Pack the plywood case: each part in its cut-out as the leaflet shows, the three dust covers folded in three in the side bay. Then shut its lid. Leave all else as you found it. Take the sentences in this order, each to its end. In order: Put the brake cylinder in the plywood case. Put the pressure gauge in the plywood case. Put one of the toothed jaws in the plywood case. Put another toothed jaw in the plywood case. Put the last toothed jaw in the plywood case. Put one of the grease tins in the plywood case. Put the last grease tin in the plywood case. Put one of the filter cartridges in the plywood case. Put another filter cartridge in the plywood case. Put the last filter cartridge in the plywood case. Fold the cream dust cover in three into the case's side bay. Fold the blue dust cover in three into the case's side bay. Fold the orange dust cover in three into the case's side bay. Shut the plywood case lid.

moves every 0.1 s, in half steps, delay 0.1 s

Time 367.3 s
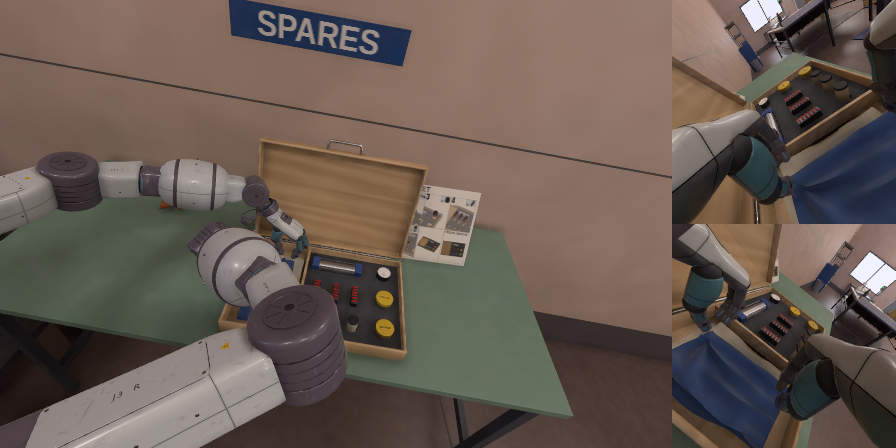C542 R470706389495600499600505503003t521546653i530570654m506570654e502601301 L486709438500600500401500513025t521465653i529420655m506419654e355634411

hold
R498484499t500498500i500502500m500502500 L478470499500496500500t500501500i500499500m500499500
R498470496t500495500i500506500m500505500 L457440501500490500500t500505500i500495500m500495500
R496462495501498498500t500491500i500509500m500508500 L443422503500488500500t500507500i500493500m500493500
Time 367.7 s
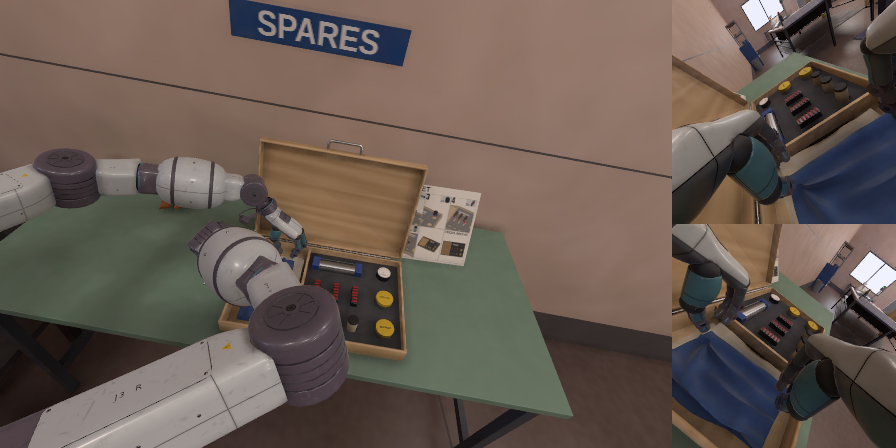C542 R470704388495600499600505503005t521545653i530571654m506571654e502601300 L483705438500600500401500510026t521465653i529419655m506419655e353632412

R496464492501496498500t500489500i500511500m500510500 L440430501497486500500e432440530
R499466494501496498500t500489500i500511500m500511500e503478485 L442438505497486500500
R502468497500494500500t500489500i500511500m500511500e499478492 L444446506499484502500
R501470498498494499500t500489500i500511500m500511500e501476491 L443458508499482502500
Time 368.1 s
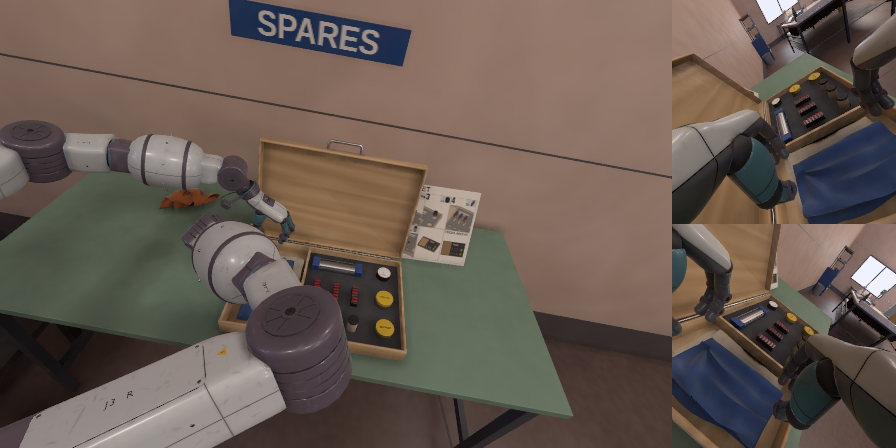C542 R469696387496600501600504506030t521533653i530584654m506584654e503597297 L471691438500600500400500500038t521471653i529413655m506412655e337620418

R500472497498494499500m500508500 L437470509499482502500
R497468500501492498500 L433476511500482500500
R497472500503490500500 L429488510500480500500
R496472499503488500500 L426492513499476502500e429470506
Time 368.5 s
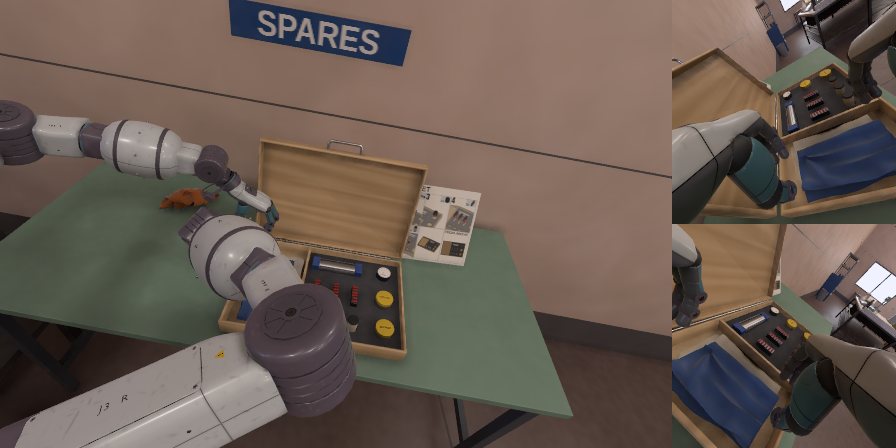C542 R469689387497600501599503513048t521524653i530593654m506593654e503592294 L455685440500600500401500484039t521471653i529412655m506412655e319610422

R494472501506486499500 L426492518499474502500e429470503
R490472503507484500500 L422494520500474500500e430474501
R490474503507482500500 L418496522499472502500e427478499
R490472503509480501500 L418492525500470500500e426478496
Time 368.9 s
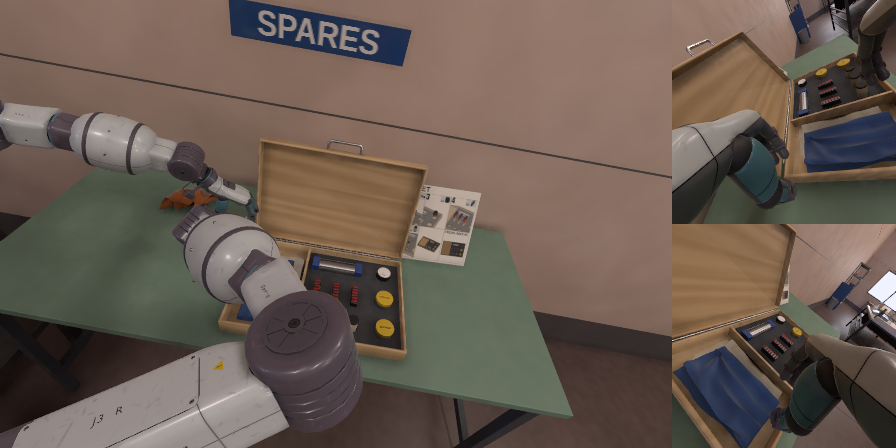C542 R468683388497600505597502524049t521524653i530593654m506593654e504589289 L439683444500600500406500465039t521471653i529412655m506412655e303604422

R486474502509476501500 L416496524499470502500e427486495
R488474503510476503500 L417496526499470502500e429490493
R488476503512476504500 L416498528499468502500e433490491
R488478503512474504500 L417498529500468500500
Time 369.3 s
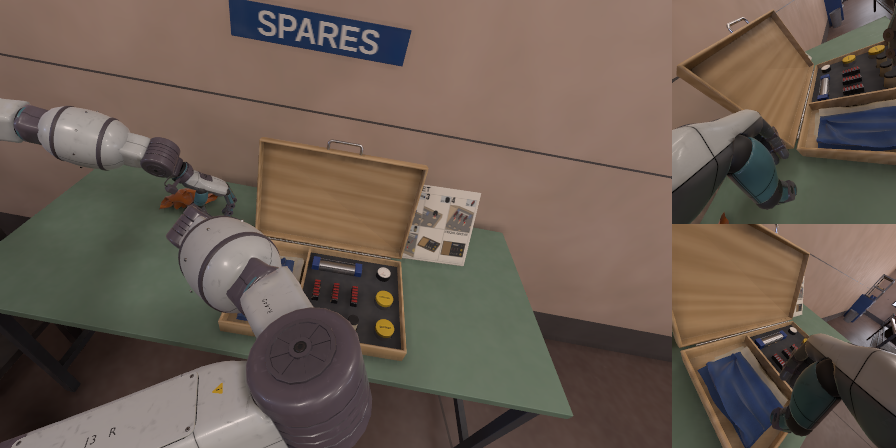C542 R465678389494599510592501539049t521524653i530593654m506593654e506588284 L423683449501600499415500447039t521471653i529412655m506412655e291602421

R485474504514474505500 L422494530502468501500
R485478504513474507500 L422500530500468503500
R486478505511474508500 L426498531500468503500e449498488
R488480506511474508500e511506454 L430498528499468502500e453494486
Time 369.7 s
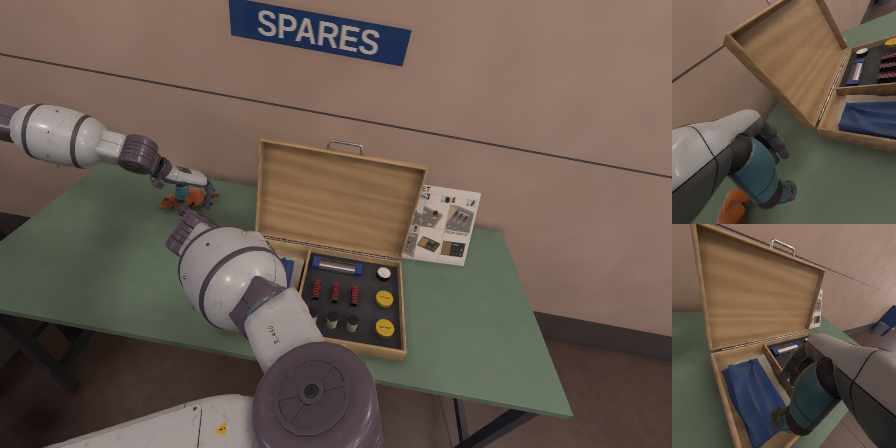C542 R462673390488598517583500556049t521524653i530593654m506593654e509589275 L406682455501600500430500428039t521471653i529412655m506412655e277602418

R486482505513474509500e511508454 L435500529499468502500e461498489
R486480505513474509500e510510455 L439500533502470501500e465500490
R488484503512476511500e510516458 L439508533500470503500e470504493
R489484505511478513500 L441510537500470503500e476504492
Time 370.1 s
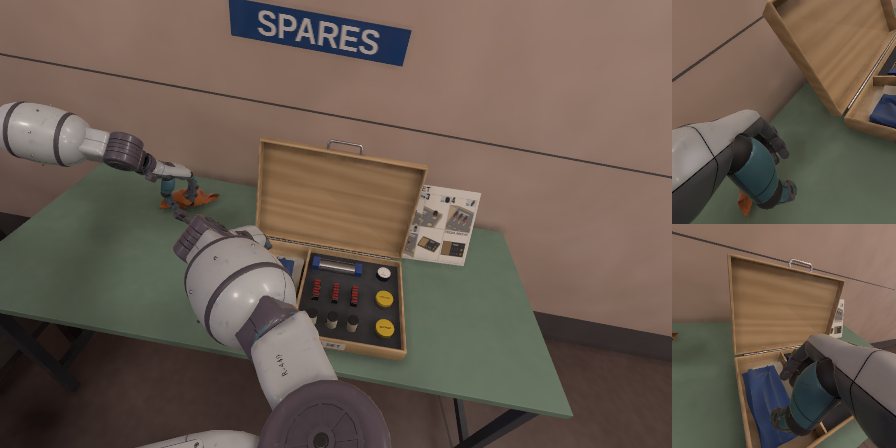C542 R458669391479595522571500570049t521524653i530593654m506593654e511591266 L392682461501600500448500414039t521471653i529412655m506412655e268602415

R490484507509478511500 L444512541499468502500e476504492
R493486507509480511500 L443516545500468500500e482508494
R491488506508480513500 L443520548502468501500e484512495
R491488506508482513500 L445524549500468503500e490510497
